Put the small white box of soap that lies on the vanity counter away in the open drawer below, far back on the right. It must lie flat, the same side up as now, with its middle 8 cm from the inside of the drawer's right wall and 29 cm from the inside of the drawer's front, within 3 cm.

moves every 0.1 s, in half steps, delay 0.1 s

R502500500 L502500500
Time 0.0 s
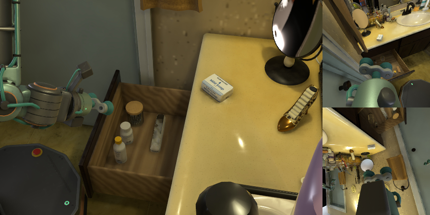C548 R461683419543566561417502556040e428590424 L429681563578553467444537426040e330611613

R507504509496496496500e496498502 L500500500
R514510520491490491500e491494505
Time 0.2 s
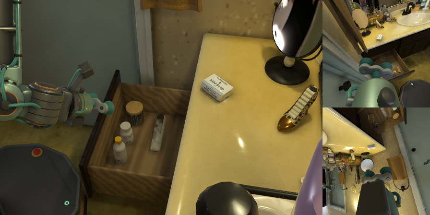C548 R462684420543566561417503555040e428590424 L430681563578553467444537426040e330611613

R528518537482482484500e504498521
R542526555474472477500e525506543
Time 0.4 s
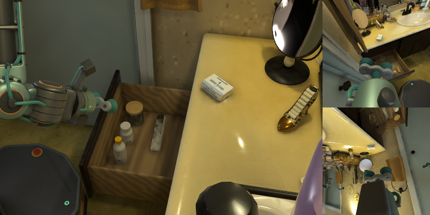C548 R465686423543567560414511549040e428589426 L429681563578553467444537426040e330611613

R555536569467464470500e543516561
R564542578462458463500e549524578
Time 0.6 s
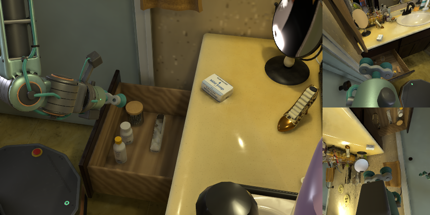C548 R470689431543570558410526535040e433591432 L429681563578553467444537426040e330611613

R565544582460454461500e550530588
R565542582458452461500e545534596
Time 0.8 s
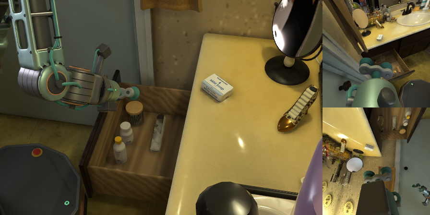C548 R477694440543572555411542515040e438594442 L430682563578553467444537426040e330611613

R563540580458452463500e537536597
R563542580458450463500e529540600
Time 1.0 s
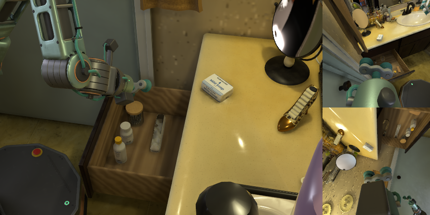C548 R484699448543574552417554492040e442598452 L430681563578553467444537426040e330611613

R562542575458450465500e521546599
R560538571459448467500e515548598
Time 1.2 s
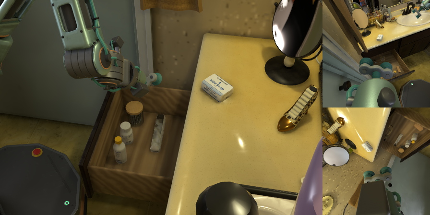C548 R491704457544576548428561468040e445603463 L430682563578553467444537426040e330611613

R561536569457448467500
R559538569457448469500
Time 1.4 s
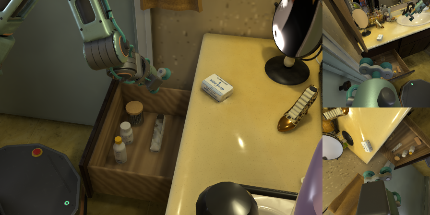C548 R497708464543578545443563446040e446608473 L430681563578553467444537426040e330611613

R557538567457446469500
R557536565459446471500
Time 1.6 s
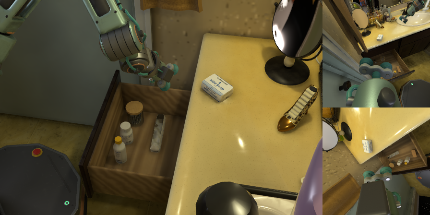C548 R503713471543580542463558428040e446613482 L430681563578553467444537426040e330611613

R555536563459446473500
R554536558457444473500e492562570
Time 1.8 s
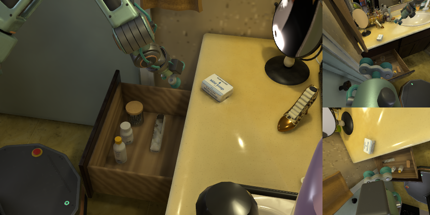C548 R507716477543581539479552417040e446616485 L430681563578553467444537426040e330611613

R552534556457444475500e493562562
R550534556458444477500e495548542
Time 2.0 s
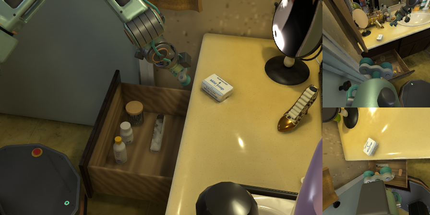C548 R514721484543583535507535407040e445626496 L430681563578553467444537426040e330611613

R548534552458444477500e502528516
R547532548458444479500e505526513
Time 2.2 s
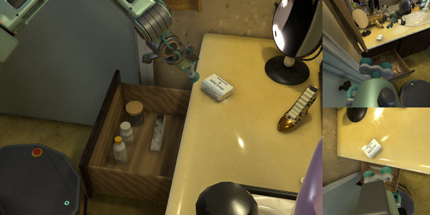C548 R518724489543584532524524406040e445628497 L430682563578553467444537426040e330611613

R549536546459446485500
R553548548462450494500
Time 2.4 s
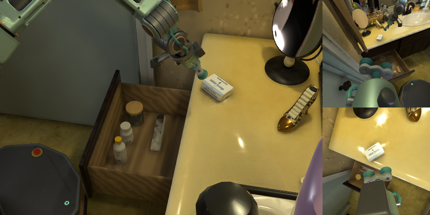C548 R524729495542587528549504413040e446634499 L430681563578553467444537426040e330611613

R555560545469462509500
R552564534481482524500
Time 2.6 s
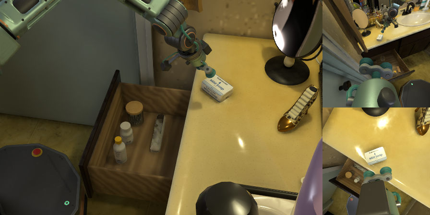C548 R530736500536591523563495422040e451642499 L429681563578553467444537426040e330611613

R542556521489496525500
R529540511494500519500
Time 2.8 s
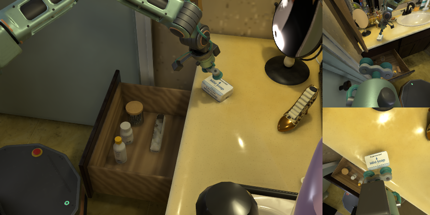C548 R534741502528594520565497424040e454646496 L430682564578553467444537426040e330611613

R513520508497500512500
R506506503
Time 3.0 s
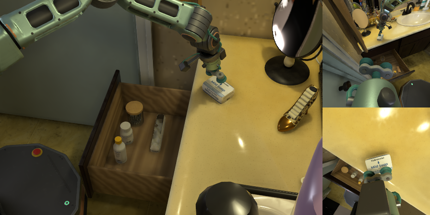C548 R536745503521596518565500424040e461653490 L430681563578553467444537426040e330611613

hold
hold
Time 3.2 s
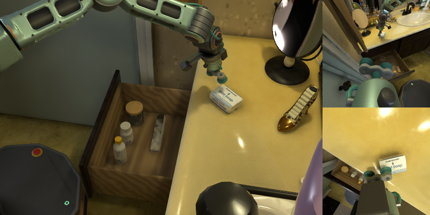C548 R536745503521596518565500424040e461653489 L430681563578553467444537426040e330611613

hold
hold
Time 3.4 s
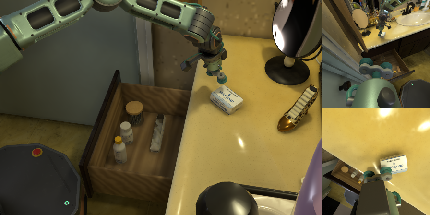C548 R537745503521596518565500424040e461653489 L430681563578553467444537426040e330611613

R503500488
R509502473500502500500
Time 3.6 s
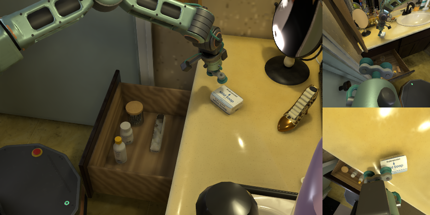C548 R537745503521596518565500424040e461653489 L430681563578553467444537426040e330611613

R515506453
R520508444500502500500
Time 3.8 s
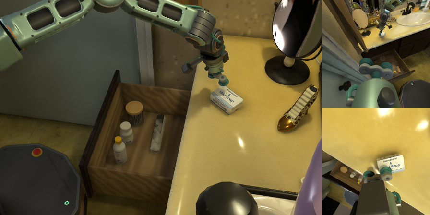C548 R538745498521596518564500423040e463654486 L430681563578553467444537426040e330611613

R520506452500502500500
R514502465500502500500
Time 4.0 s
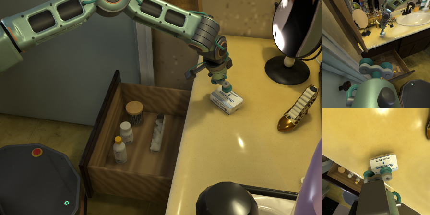C548 R540746493521596517564500423040e464654485 L430681563578553467444537426040e330611613

R506500481500502500500
hold
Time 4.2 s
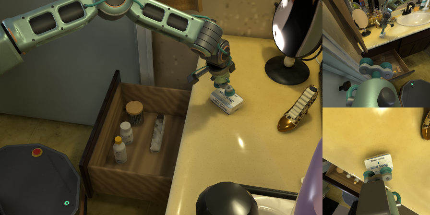C548 R542746490522596517563500422040e466655481 L430681563578553467444537426040e330611613

hold
hold
R504510500498500504460
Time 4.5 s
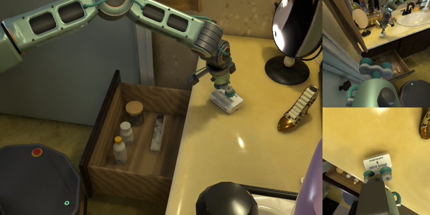C548 R541746490522596517563500422040e466655481 L430681563578553467444537426040e330611613

R508520501495502507500
R512532501495502507500
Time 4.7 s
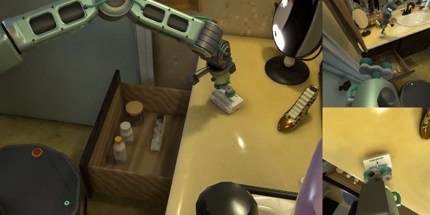C548 R542748490520597516563500422040e467658479 L429681563578553467444537426040e330611613

R514540502495502506500
R510534503498500504500
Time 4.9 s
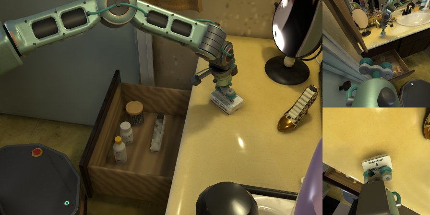C548 R543750490518597514562500422000e468660478 L430681563578553467444537426040e330611613

R506524505
R502514502500500500500
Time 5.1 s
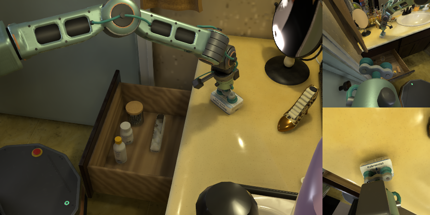C548 R544755490516598513562500422000e470666474 L430681563578553467444537426040e330611613

R500510502
R502508500
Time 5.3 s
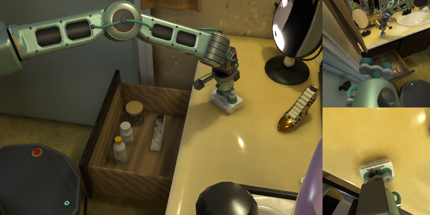C548 R544756490516598513562500422000e470667474 L429681563578553467444537426040e330611613

R502506500
hold
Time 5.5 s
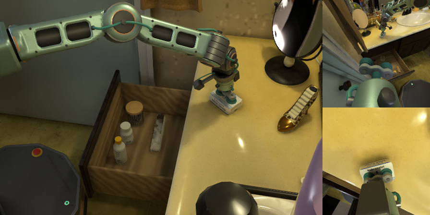C548 R544756490515598512562500422000e470667473 L429681563578553467444537426040e330611613

hold
R498492500
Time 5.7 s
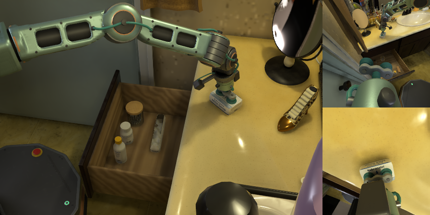C548 R544756490515598512562500422000e470668473 L429681563578553467444537426040e330611613

R494476501
R482452502502504496500
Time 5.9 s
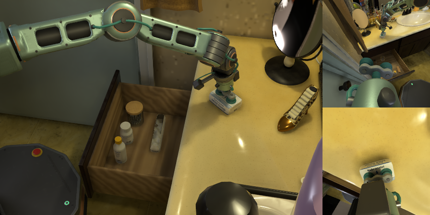C548 R544755490515598513562500422000e470667474 L430682563578553467444537426040e330611613

R464434500504510496500e465420558
R436436499511524493500
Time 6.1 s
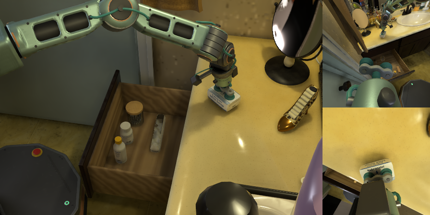C548 R541749491516598513560501420000e468661478 L430682563578553467444537426040e330611613

R412454496517538492500
R402474493519544490500
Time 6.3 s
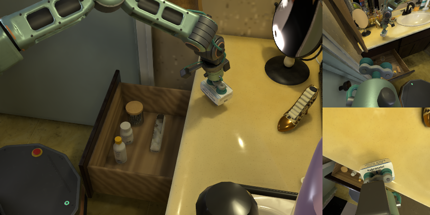C548 R531742491521596517548505412000e459646490 L430681563578553467444537426040e330611613

R404492491519544490500
R404504491521546490500
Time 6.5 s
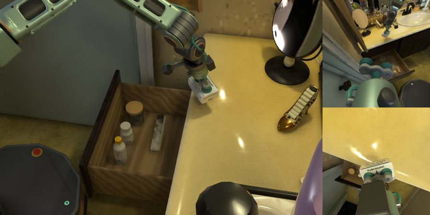C548 R523741491526595519537508407000e455642493 L429681563578553467444537426040e330611613

R404512493519546490500e453454527
R400528493517546490500e467456510
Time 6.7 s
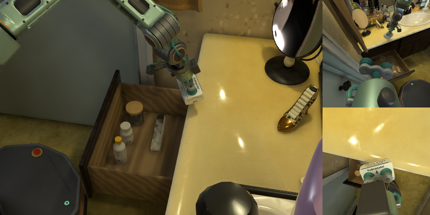C548 R510742490534592521516516403000e447634499 L430681563578553467444537426040e330611613

R400548491513544489500e484470498
R411574490505538491500e507502493
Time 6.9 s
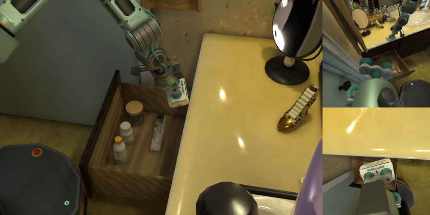C548 R499747489540589519500521402000e445631499 L429681563578553467444537426040e330611613

R428592492497528492500e518540504
R450598494493518495500e523566513
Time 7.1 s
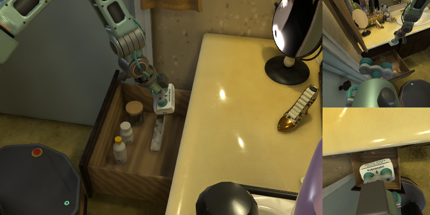C548 R491756488544589514490521403000e447634498 L429681563578553467444537426040e330611613

R470592497490510497500e523574513
R482572498490506497500e512566515
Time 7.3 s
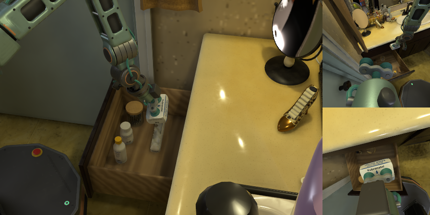C548 R488764488545589511487518403000e449638499 L430681563578553467444537426040e330611613

R488550497492502497500
R494524499
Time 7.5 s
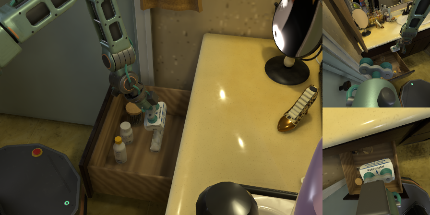C548 R486772487545589507485515402000e451647501 L430681563578553467444537426040e330611613

L500500500
hold
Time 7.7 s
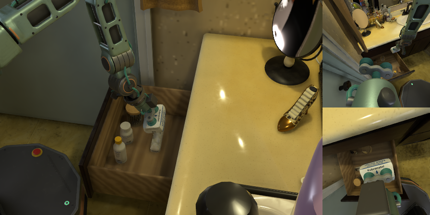C548 R486773487545589506485514402000e451648501 L430681563578553467444537426040e330611613

R502498498498502496500
hold
